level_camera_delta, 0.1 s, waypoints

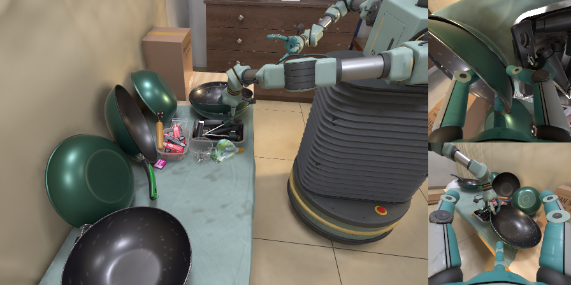R 301 455 1181, -79 7 -61, -55 35 76, 142, tips 0 -82 147, 71 41 147, -71 41 147. L 68 650 998, -10 89 44, 20 45 -87, 22, tips 0 22 145, 15 -9 144, -15 -10 144. Camera 763, 0 65 76, 100 0 0

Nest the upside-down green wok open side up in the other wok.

R500500500500499500500 L501487496500500500507t500501501i505499503m495498502
